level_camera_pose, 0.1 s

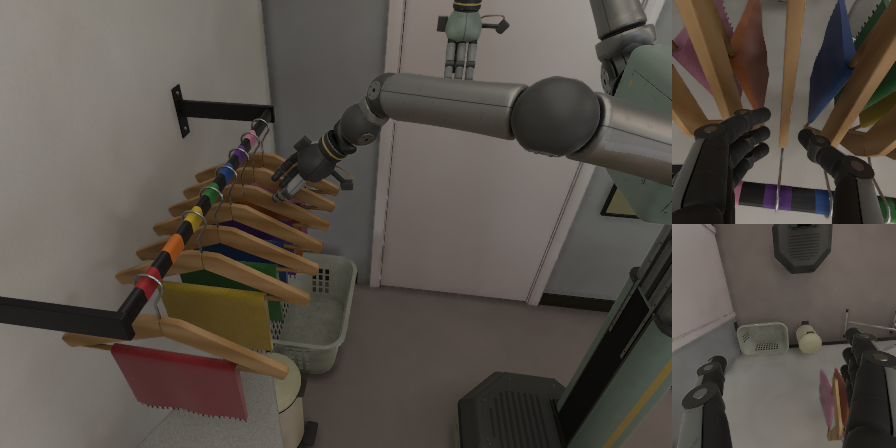R 288 339 1038, 0 100 0, -16 0 -99, 126, tips 0 -75 145, 23 74 147, 0 74 147, -23 74 147. L -115 495 777, -69 71 16, -18 4 -98, 31, tips 0 25 145, 23 -23 147, 0 -23 147, -23 -24 147. Base. Camera 1729, 0 60 80, 100 0 0
R572585509500600500484500401126t500500500i500500500m500500500r500500500 L471624444431571516482504402031t500500500i500500500m500500500r500500500 B500500500

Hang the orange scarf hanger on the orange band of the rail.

L476618449431571516481504402031i500499500
